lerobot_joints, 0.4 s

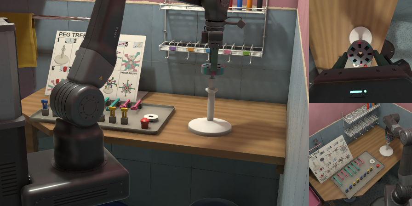R joints -18 32 71 0 77 47, 581 99 239, 0 0 -100, -50 -87 0, 79. Torso joints 421. Base. Camera -300 -1207 609, 43 85 -31, 90 -45 1
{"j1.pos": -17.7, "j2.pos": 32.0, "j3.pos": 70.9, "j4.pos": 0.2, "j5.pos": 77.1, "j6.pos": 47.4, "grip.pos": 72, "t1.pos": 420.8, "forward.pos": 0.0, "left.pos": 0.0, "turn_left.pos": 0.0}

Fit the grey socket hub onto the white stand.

{"j1.pos": -17.9, "j2.pos": 32.8, "j3.pos": 72.6, "j4.pos": -0.3, "j5.pos": 74.8, "j6.pos": 47.8, "grip.pos": 62, "t1.pos": 420.9, "forward.pos": 0.1, "left.pos": -0.1, "turn_left.pos": 0.0}
